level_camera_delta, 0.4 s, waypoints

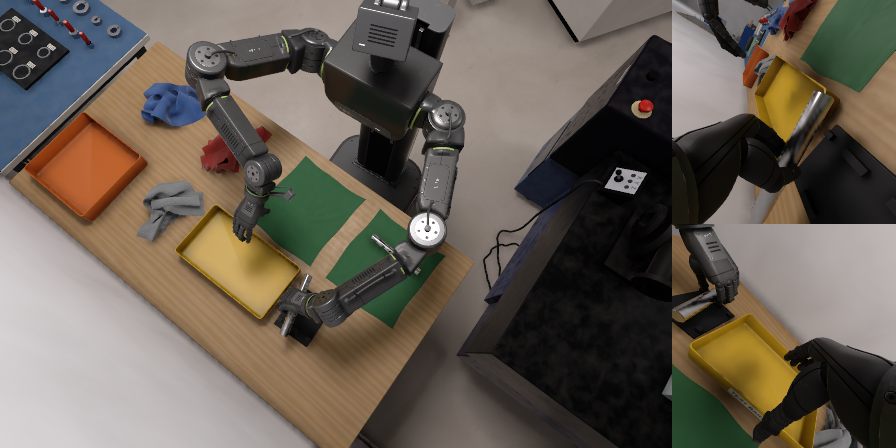R -220 1105 324, 0 100 0, -55 0 -84, 81, tips 13 -10 103, 18 89 104, 3 90 105, -11 90 102, -24 88 86. L -116 1188 114, -16 96 -23, 83 0 -55, 17, tips 15 -24 104, 15 -54 105, 3 -53 105, -10 -51 102, -23 -50 92. Base. Camera 2095, 0 96 28, 100 0 0

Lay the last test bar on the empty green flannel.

R499500500500500500500 L499498500500500500485t501465482i502523490m500511495r500502500l500500500 B496503500
